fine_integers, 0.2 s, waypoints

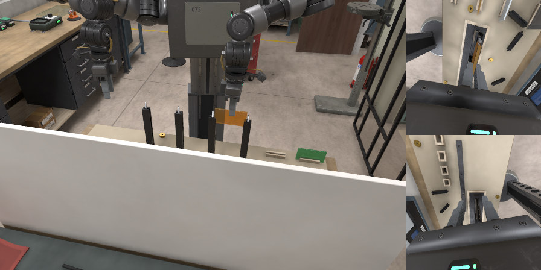R 409 -380 1185, 0 0 -100, -100 0 0, 40. L 489 56 1151, 0 0 -100, 97 -24 0, 5. Base. Camera 1350 -84 1722, -79 3 -62, 3 100 1
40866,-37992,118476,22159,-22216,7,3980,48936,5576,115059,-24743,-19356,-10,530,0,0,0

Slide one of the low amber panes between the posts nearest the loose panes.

40909,-37939,118486,22119,-22292,27,3980,49004,5588,107597,-24697,-19424,43,28,0,0,-1
